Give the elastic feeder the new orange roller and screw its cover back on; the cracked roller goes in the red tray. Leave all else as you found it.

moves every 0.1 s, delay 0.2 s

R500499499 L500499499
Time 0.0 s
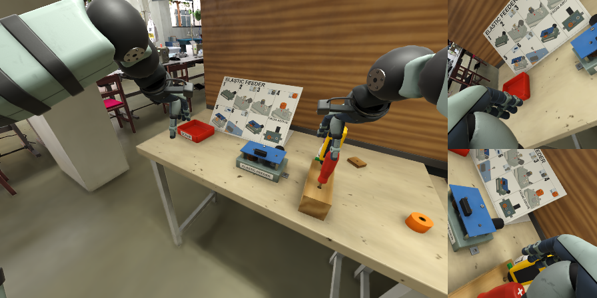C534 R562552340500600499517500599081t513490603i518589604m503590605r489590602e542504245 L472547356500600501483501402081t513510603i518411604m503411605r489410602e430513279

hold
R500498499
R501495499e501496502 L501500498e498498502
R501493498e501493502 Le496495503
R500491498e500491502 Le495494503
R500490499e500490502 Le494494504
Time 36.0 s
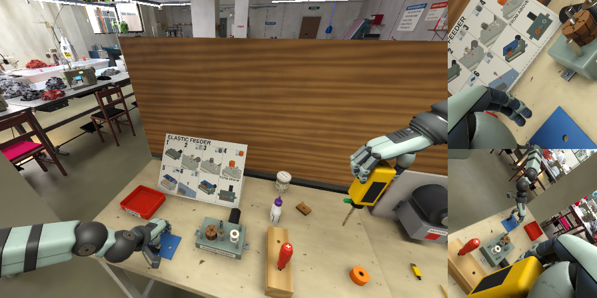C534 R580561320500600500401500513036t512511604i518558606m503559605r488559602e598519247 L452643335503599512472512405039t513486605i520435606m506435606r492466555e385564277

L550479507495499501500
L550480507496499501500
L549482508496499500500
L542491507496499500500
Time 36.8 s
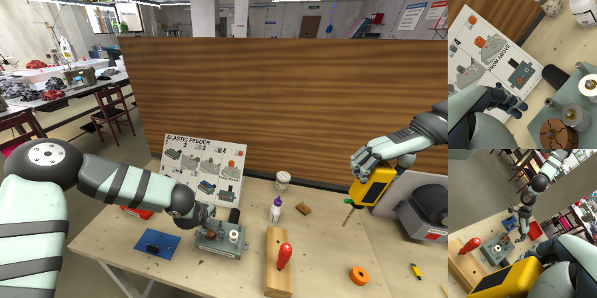C534 R580561320500600500401500513036t512511604i518558606m503559605r488559602e597519246 L489633341500600500474500403062t513498605i520423606m506424606r492466555e430540304

hold
hold
hold
L499504499
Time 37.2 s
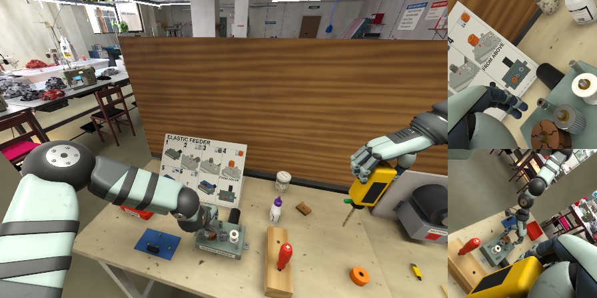C534 R580561320500600500401500513036t512511604i518558606m503559605r488559602e597519246 L490636341500600500474500403062t513498605i520423606m506424606r492466555e434542306

L499509499500501500500
L499515499
L499517499
L499515499e499515506
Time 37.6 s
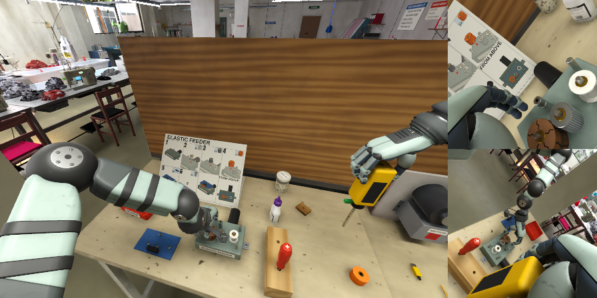C534 R580561320500600500401500513036t512511604i518558606m503559605r488559602e597519246 L490638341499600500474500404062t513498605i520423606m506424606r492466555e434543307

L499511499500500499500e498512504
Le498507502
L499501498
L499500498
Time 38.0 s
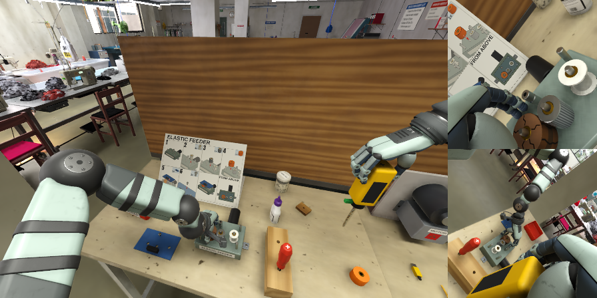C534 R580561320500600500401500513036t512511604i518558606m503559605r488559602e597519246 L490644341500600500473500404062t513498605i520423606m506424606r492466555e434548309

Li500501500m500501500
Lt500496500i500504500m500505500
hold
Li500504500m500505500
Lt500497500i500504500m500505500
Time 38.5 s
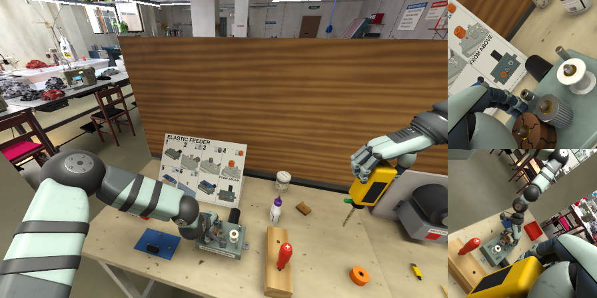C534 R580561320500600500401500513036t512511604i518558606m503559605r488559602e597519246 L490644341500600500473500404060t513497605i520425606m506425606r492466555e434549309

Rt505545483r501494498 Lt500497500i500504500m500505500
Lt500497500i500504500m500506500
Lt500496500i500505500m500506500
Li500505500m500506500
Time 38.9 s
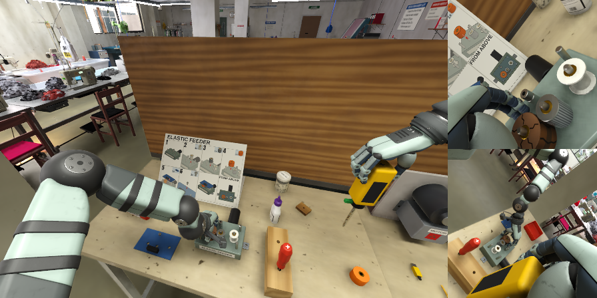C534 R580561320500600500401500513036t512511604i518558606m503559605r489559602e597519246 L490644341500600500473500404050t513493605i520430606m506432606r492466555e434549309

Lt500496500i500505500m500500499
Lt500496500i500505500
Lt500496500i500506500
Lt500495500i500501500
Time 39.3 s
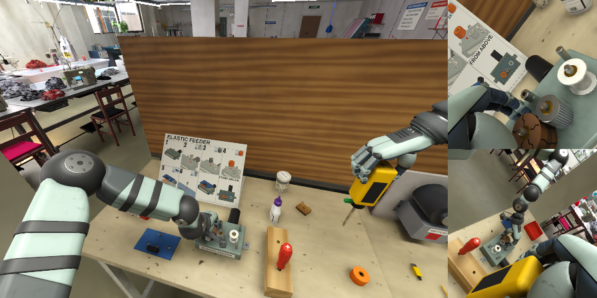C534 R580561320500600500401500513036t513510604i518559606m503558605r489559602e597519246 L490644341500600500473500404042t513489605i520435606m506435606r492466555e434549309

Lt500498500i500502500m500501500
Lt501494499i499505499m500504500r500500499
Lt501490498i499508498m499506499r500500497
Rt502545483r501495499 Lt501489498
hold
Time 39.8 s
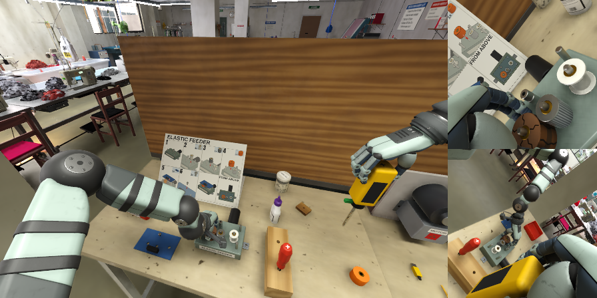C534 R580561320500600500401500513036t514510604i518559606m503558605r489559602e597519246 L490644341500600500473500404038t513486605i520436606m506434605r492466555e434549309

Lr500500498
Lr500500498
Lr500500498
L499498499
L499492499r500500498
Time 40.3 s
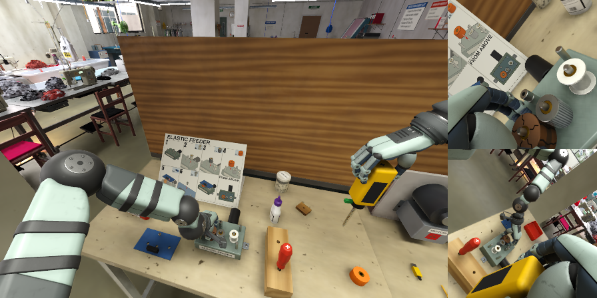C534 R580561320500600500401500513036t513510604i518558606m503559605r490559602e597519246 L490645341500600500473500404037t513486604i520437605m505435605r492466551e434549309

L499484499
L499474499
L498468499r500499498
L493467502
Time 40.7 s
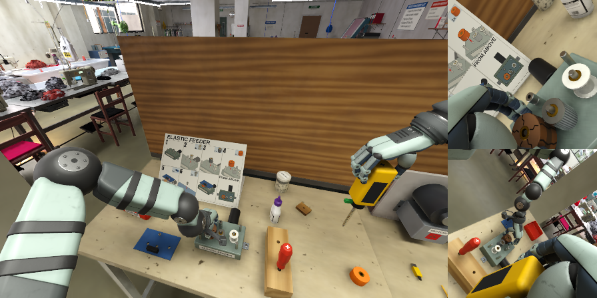C534 R580561320500600500401500513036t513510604i518558606m503559605r490559602e597519245 L490640341500600500473500404037t513486604i520437605m505435605r492466549e433547308

L486471506
L473483514
L461495520t500490498m501505499r500499499
L454502523
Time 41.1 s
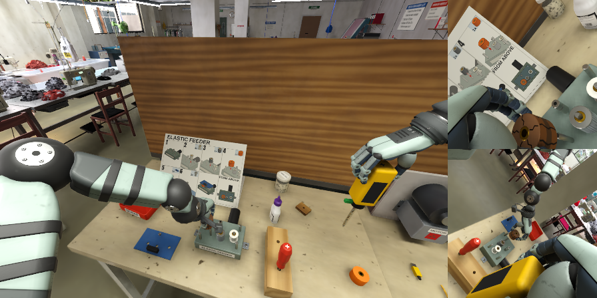C534 R580561320500600500401500513036t513510604i518558606m503559605r490559602e597519246 L486628343500600500473500404037t513486604i520437605m505435605r492465548e428539303

L453504523e463516489
L453504523e467517489
L454504523e473515489
L454503524e478515490
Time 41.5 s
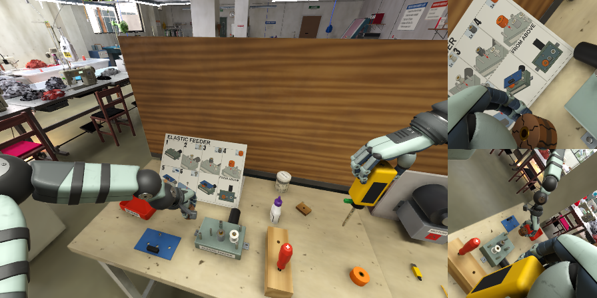C534 R580561320500600500401500513036t513510604i518558606m503559605r490559602e597519246 L468629353500600500473500404037t512486604i520438605m506435605r492464547e413543298

L454502523e482513491
L454503523
L455503523
L454503523
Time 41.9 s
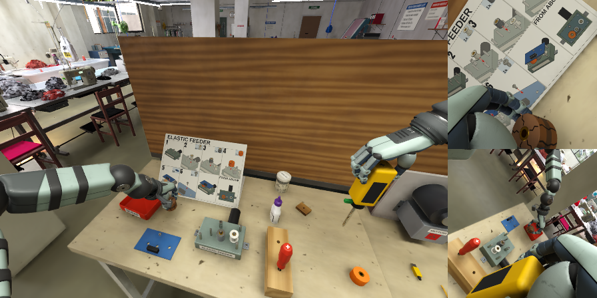C534 R580561320500600500401500513036t513510604i518558606m503559605r490559602e597519246 L448631364500600500473500404037t512486604i520438605m506435605r492464547e402549293

L454503523
L455503523
L456504523
L465510518
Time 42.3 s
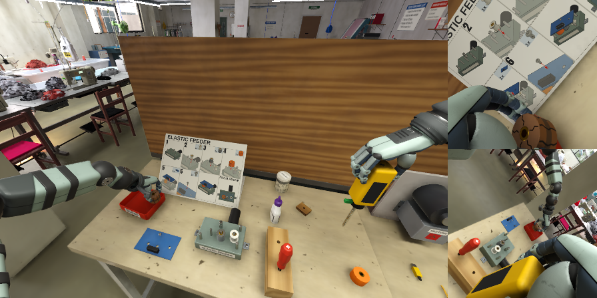C534 R580561320500600500401500513036t513510604i518558606m503559605r490559602e597519246 L429633374500600500473500404037t512486604i520438605m506435605r492464547e399553291

L476516512
L487517505501500501500
L496514501t502489499
L500507499501500500500
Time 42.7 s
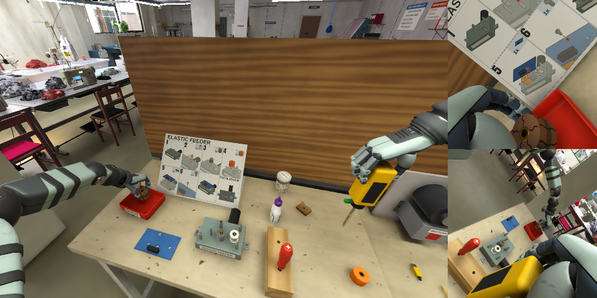C534 R580561320500600500401500513036t513510604i518558606m503559605r490559602e597519246 L415638382500600500473500404037t512486604i520438605m506435605r492464547e401558295

L500501498
hold
hold
L502506497
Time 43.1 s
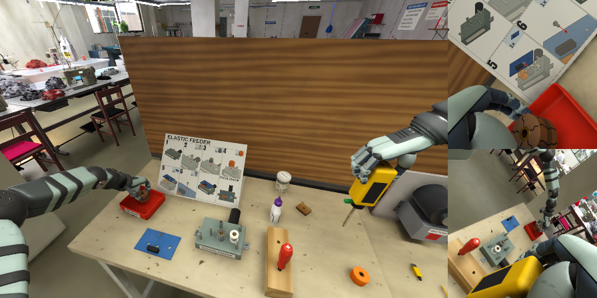C534 R580561320500600500401500513036t513510604i518558606m503559605r490559602e597519246 L415641382500600500473500404037t513486605i520438605m506435605r492464547e401560296

L503515495
L503522495
L501524496
L501520497
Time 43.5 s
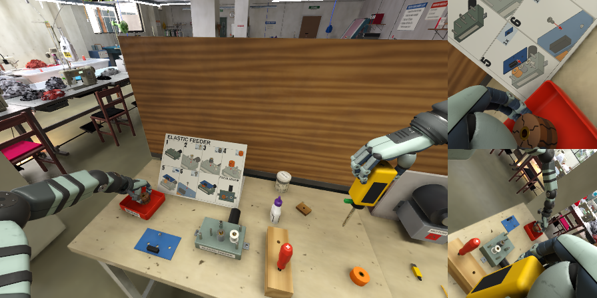C534 R580561320500600500401500513036t513510604i518558606m503559605r490559602e597519246 L415646381500600500473500404037t513486605i520438605m506435605r492464547e401562296

L501513498
L501505498
hold
Ri499475490m501483492
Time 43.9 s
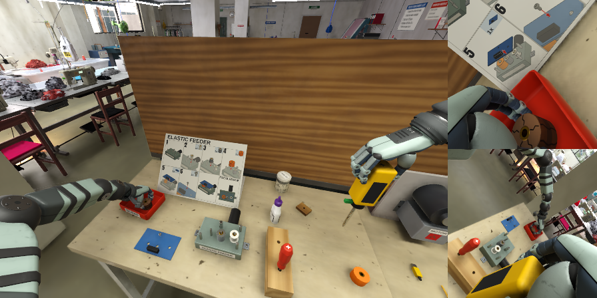C534 R580561320500600500401500513036t513510604i518558606m503559605r490559602e597519246 L416654381500600501473501404037t513486605i520438605m506435605r492464547e402566298

hold
L500501499t501492499i499505500m500503499
Lt500497500i500502500m500501500
Lt500501500i500499500m500499500
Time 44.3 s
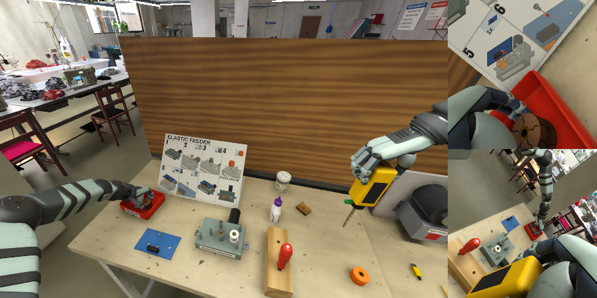C534 R580561320500600500401500513035t513510604i520558606m504558605r490559602e597519246 L416654381500600501473501404037t513486605i520438605m506435605r492464547e402566298

hold
Lt500501500i500499500m500499500
L499499499t500501500i500499500m500499500
Lt500503500i500497500m500497500
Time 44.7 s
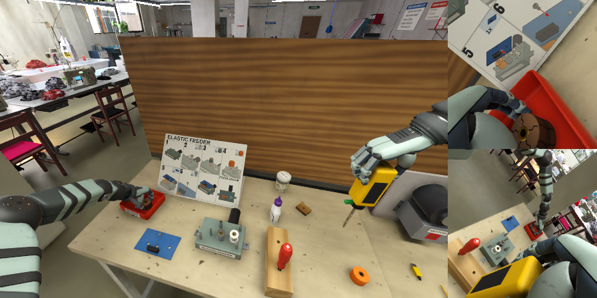C534 R580561320500600500401500513035t512510604i521558605m505558605r490559602e597519246 L416654381500600500473500404040t513488605i520436605m506434605r492464547e402567298

Lt500505500i500494500m500495500r500501502
Lt500504500i500494500r500501504
Lr500501504
Lr500501505
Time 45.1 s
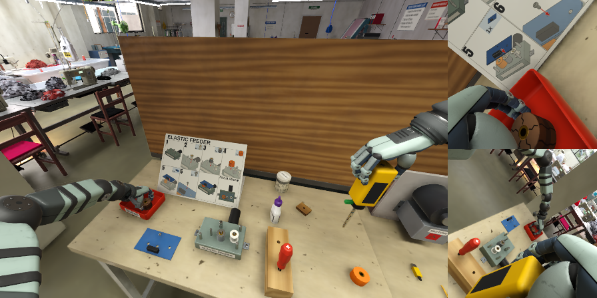C534 R580561320500600500401500513035t512510604i521558605m505558605r490559602e597519246 L415654381500600501473500404047t513491605i520432605m506431605r492465548e402567298

Lm499500500r500501505
Rt504545483m500484493
hold
Lr500500501
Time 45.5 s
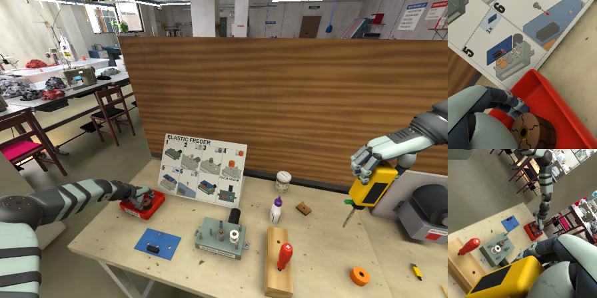C534 R580561320500600500401500513035t512510604i521558605m505558605r490559602e597519246 L415654381500600501473501404051t513493605i520429605m505429605r492466554e402567298

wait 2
L501491499
Rt505545483i496475489 L501483498
L502474498e496489495
L506469496t500502500i499498500m500498500
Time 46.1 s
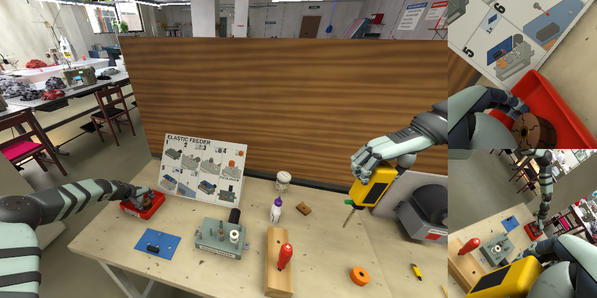C534 R580561320500600500401500513036t513510604i521558605m505558605r490559602e597519246 L416653381500600501473500404051t513493605i520429605m505429605r492466555e402566297

L518471492t500505500i499494500m500494500
L531479487t500506500i500493500m500493500
L542484483i500495500m500495500
L548487481
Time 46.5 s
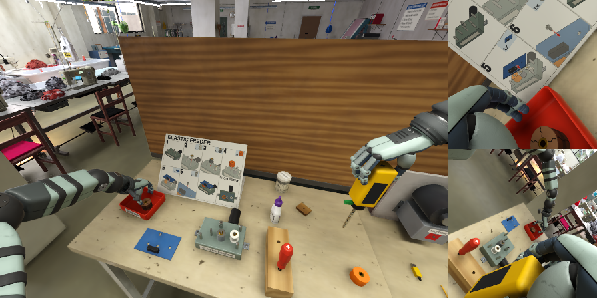C534 R580561320500600500401500513036t514510605i520558605m505558605r490559602e598519246 L419642379500600501473501404055t513494605i520427605m505427605r492466555e400560294

L550489480
L550489480e512491507
L550489480
L549490480
